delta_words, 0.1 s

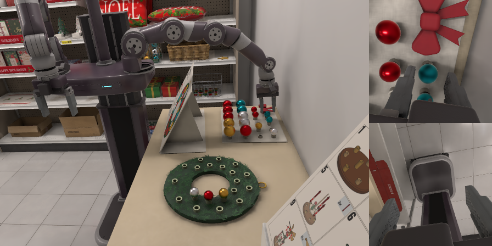R -458 354 831, 0 100 0, -100 0 9, 94. L 349 557 1152, 9 100 1, 98 -9 -18, 43. Base. Camera 616, -4 46 89, 100 8 0

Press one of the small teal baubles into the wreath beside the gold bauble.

R right 0 L down 20 tipaway 0
